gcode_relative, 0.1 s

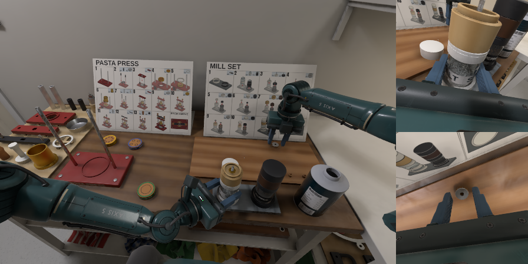R 512 -441 38, 0 0 -100, -47 -88 0, 38. L 363 -182 55, 34 -92 -18, -94 -35 0, 51. Base. Camera 112 -22 499, 74 -20 -64, -26 -97 0

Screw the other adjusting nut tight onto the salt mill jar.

T1 G91 G1 X0.8 Y-0.3 Z-1.2
T2 G91 G1 X0.0 Y0.0 Z0.0 A0.0 B0.0 C0.0 S41.5
